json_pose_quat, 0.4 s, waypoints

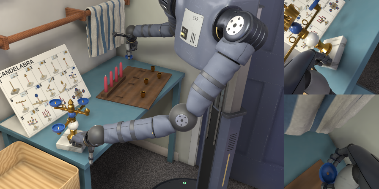R 45 -792 116, 0 0 -100, -37 -93 0, 45, tips 15 14 124, 24 74 125, 6 74 125, -10 40 58, -21 40 53. L 527 -69 33, 12 -16 -98, -13 98 -17, 96, tips 15 12 123, 21 -100 125, 4 -106 125, -13 -107 122, -28 -104 102. Base. Camera 735 935 882, -36 -79 -49, -91 40 3
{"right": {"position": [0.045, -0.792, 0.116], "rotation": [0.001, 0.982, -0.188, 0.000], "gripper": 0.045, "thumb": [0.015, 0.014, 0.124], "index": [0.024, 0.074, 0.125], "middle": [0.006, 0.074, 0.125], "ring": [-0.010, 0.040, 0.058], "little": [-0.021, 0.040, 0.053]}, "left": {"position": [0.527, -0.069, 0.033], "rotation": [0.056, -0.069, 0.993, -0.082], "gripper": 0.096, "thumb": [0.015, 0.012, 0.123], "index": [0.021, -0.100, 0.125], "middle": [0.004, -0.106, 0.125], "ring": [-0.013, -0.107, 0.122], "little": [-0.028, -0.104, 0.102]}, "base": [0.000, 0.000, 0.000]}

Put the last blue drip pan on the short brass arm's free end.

{"right": {"position": [0.131, -0.712, 0.162], "rotation": [-0.001, 1.000, 0.001, 0.000], "gripper": 0.030, "thumb": [0.015, 0.027, 0.123], "index": [0.023, 0.068, 0.124], "middle": [0.006, 0.068, 0.124], "ring": [-0.010, 0.041, 0.057], "little": [-0.021, 0.041, 0.052]}, "left": {"position": [0.526, -0.066, 0.029], "rotation": [0.054, -0.068, 0.993, -0.075], "gripper": 0.085, "index": [0.021, -0.091, 0.127], "middle": [0.004, -0.106, 0.126]}}
